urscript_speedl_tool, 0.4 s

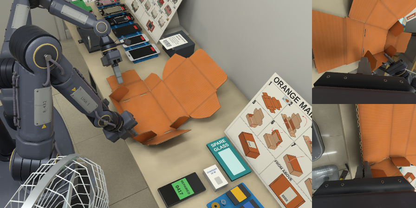R -54 944 658, 47 85 25, 75 -53 39, 3. L -122 910 904, 33 70 -63, 33 -71 -62, 0. Base. Camera 977, 2 76 65, 100 -3 0

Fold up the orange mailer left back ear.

speedl(in_tool([0.000, 0.001, 0.001, 0.00, 0.00, 0.00]), a=5) # right
rq_move(254) # right
speedl(in_tool([0.203, -0.066, -0.058, 0.00, 0.00, 0.00]), a=5) # left
rq_move(255) # left
set_base([0.000, 0.000, 0.000])
